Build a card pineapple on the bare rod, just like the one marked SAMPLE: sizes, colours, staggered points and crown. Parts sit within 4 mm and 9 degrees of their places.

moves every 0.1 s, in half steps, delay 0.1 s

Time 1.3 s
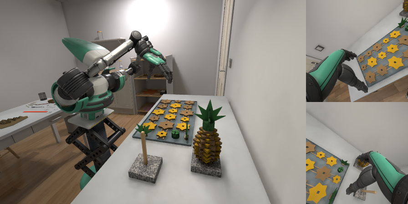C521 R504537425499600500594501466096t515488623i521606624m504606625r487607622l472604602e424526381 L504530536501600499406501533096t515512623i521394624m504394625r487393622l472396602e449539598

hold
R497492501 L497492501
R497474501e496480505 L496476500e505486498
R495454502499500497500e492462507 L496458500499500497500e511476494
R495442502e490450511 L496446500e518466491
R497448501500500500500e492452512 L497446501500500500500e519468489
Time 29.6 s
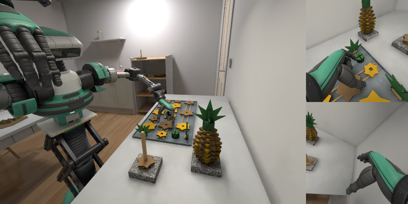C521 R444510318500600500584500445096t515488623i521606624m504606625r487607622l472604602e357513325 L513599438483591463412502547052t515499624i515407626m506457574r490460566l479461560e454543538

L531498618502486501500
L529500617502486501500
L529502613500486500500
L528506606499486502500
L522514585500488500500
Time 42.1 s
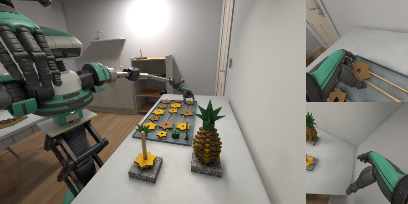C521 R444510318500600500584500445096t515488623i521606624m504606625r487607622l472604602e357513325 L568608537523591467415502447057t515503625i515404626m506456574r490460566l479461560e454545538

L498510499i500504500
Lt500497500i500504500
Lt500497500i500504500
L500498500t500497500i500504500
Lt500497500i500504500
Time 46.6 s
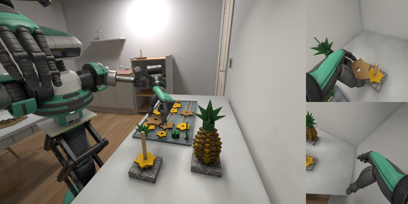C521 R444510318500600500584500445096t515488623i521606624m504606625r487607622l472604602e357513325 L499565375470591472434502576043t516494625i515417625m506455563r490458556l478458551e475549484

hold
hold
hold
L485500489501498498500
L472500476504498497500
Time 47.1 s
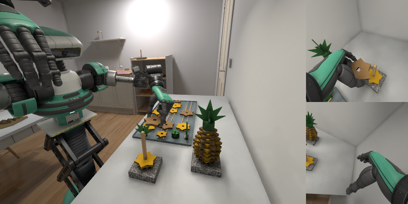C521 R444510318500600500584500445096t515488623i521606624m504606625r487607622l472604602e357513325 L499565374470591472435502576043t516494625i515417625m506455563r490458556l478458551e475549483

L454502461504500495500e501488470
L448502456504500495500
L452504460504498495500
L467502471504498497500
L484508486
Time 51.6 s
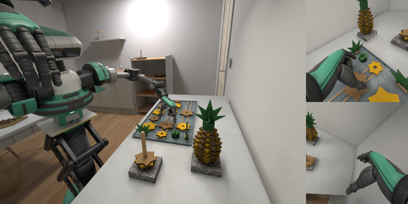C521 R444510318500600500584500445096t515488623i521606624m504606625r487607622l472604602e357513325 L516597442481593467417503556060t515505624i515402625m506457574r490460566l479461560e453542539

L531504612499490502500
L531504612499490502500
L531504614500490500500
L531502612500490500500e467476522
L531502612499490502500
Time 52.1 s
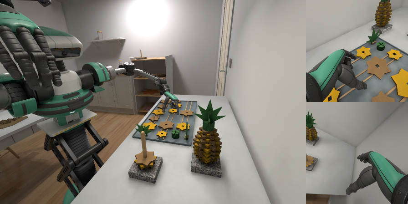C521 R444510318500600500584500445096t515488623i521606624m504606625r487607622l472604602e357513325 L523598470484592465412503548060t515505624i515402625m506457574r490460566l479461560e443532547

L531502612497490501500
L531504614500488500500
L531504612500488500500
L530502611500490500500
L531502612500490500500
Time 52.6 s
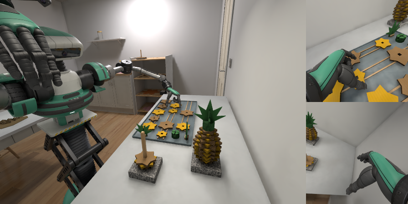C521 R444510318500600500584500445096t515488623i521606624m504606625r487607622l472604602e357513325 L531598498487592463408503539060t515505624i515402625m506457574r490460566l479461560e439531549

L530504607500490500500
L528510599499490502500
L523518579500492500500
L516528551500494500500
L506528525500496500500
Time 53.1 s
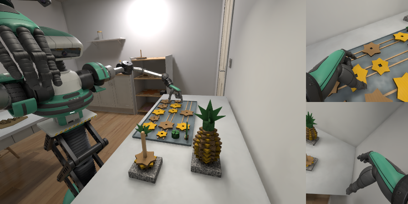C521 R444510318500600500584500445096t515488623i521606624m504606625r487607622l472604602e357513325 L538601522489591461405503532060t515505624i515402625m506457574r490460566l479461560e442534548

hold
L499504502
hold
hold
L500514500
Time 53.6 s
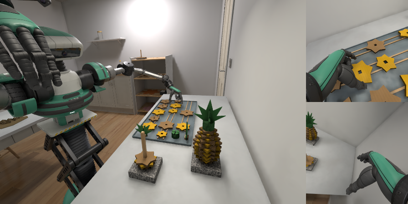C521 R444510318500600500584500445096t515488623i521606624m504606625r487607622l472604602e357513325 L538604524490591461405503531060t515505624i515402625m506457574r490460566l479461560e442534547

L500528500
L498534499
L497528501t500497500i500503500
L499518502t500494500i500505500
Li500505500
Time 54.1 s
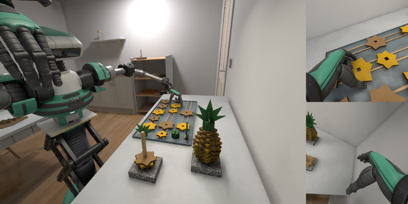C521 R444510318500600500584500445096t515488623i521606624m504606625r487607622l472604602e357513325 L538610524490591461405503531056t515502624i515405625m506457574r490460566l479461560e444536546

Lt500495500i500505500
L498500499t500495500i500505500
Lt500495500i500505500
L500500500l500500499
Lt500491501i500508501m500500498r500499498l500500498
Lt500487501i500512501m500500497r500500497l501500497
Lm500500497
L498496499t500487500i500513500m500500497r500500497l501499497
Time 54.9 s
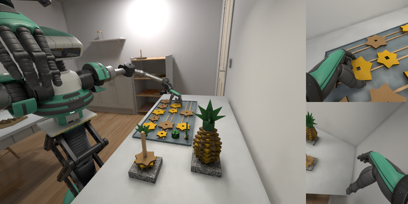C521 R444510318500600500584500445096t515488623i521606624m504606625r487607622l472604602e357513325 L538611524490591461405503531049t515497625i515409626m506457572r490460564l479461558e444536546

L498482495i501513500m500500497r500500497
L495466487m500500497l500500498
L487462461m500500497r500500497l500500498
L478466434
L469470410m500500497r500499497l500499498
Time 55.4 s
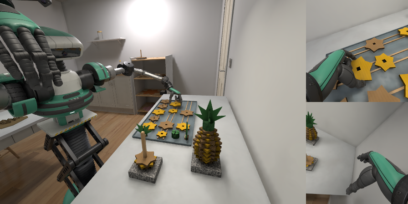C521 R444510318500600500584500445096t515488623i521606624m504606625r487607622l472604602e357513325 L536605519490592461405503531049t515497624i515410625m506456567r490460560l479461554e440532549

L465470400
L464468393m500500497l500499498
L464468393m500499498r499499498
L464466393
L464468393e504488495
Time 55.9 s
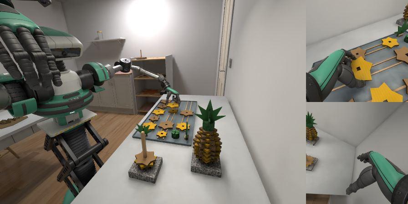C521 R444510318500600500584500445096t515488623i521606624m504606625r487607622l472604602e357513325 L528597494490592461405503531049t515497624i515410625m506456564r490459557l479459552e437526550

L464468393499500502500t501487500m500499499r500498499l500499499e510494493
L464468393e515500492
L464466393e520508490
L464468393
L464468393
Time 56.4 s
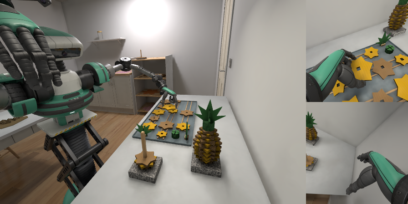C521 R444510318500600500584500445096t515488623i521606624m504606625r487607622l472604602e357513325 L519589466490592461405502531049t515497624i515410625m506455563r490457556l478458551e441527548

L464468393
L464466393500500500500
L465466391
L465466391
L465468391
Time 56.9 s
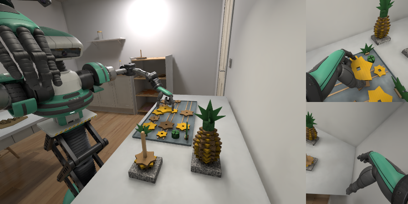C521 R444510318500600500584500445096t515488623i521606624m504606625r487607622l472604602e357513325 L511582439489591461405502531049t515497624i515410625m506455563r490457556l478458551e453542539

L464466393
L462468392501502498500
L462468392e555548398
L463468390e551534391
L464466393
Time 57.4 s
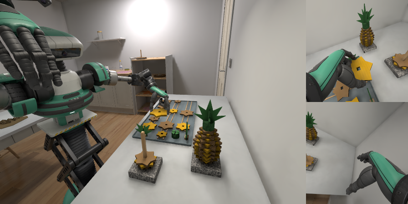C521 R444510318500600500584500445096t515488623i521606624m504606625r487607622l472604602e357513325 L502574412489592461405502531049t515497624i515410625m506455563r490457556l478458551e467557516

L464468393
L466468398
L468472403
L474478424
L481484447499500497500
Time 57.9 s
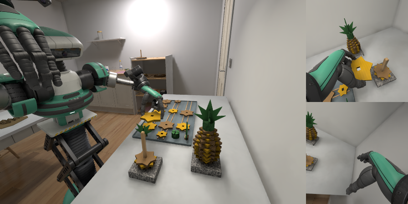C521 R444510318500600500584500445096t515488623i521606624m504606625r487607622l472604602e357513325 L494567387489591461405502531049t515497624i515410625m506455563r490457556l478458551e473559489

L490490475
hold
hold
L500500500
hold
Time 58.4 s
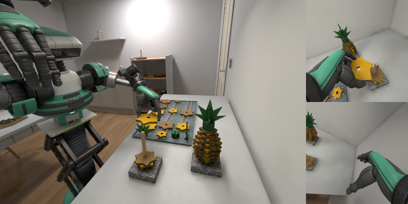C521 R444510318500600500584500445096t515488623i521606624m504606625r487607622l472604602e357513325 L492565382490591461405503531049t515497624i515410625m506455563r490457556l478458551e473558486

L499500493500498500500
L494500484502498501500
L488500468
L484500450502498501500e500490449
L480502440502498501500e497488441
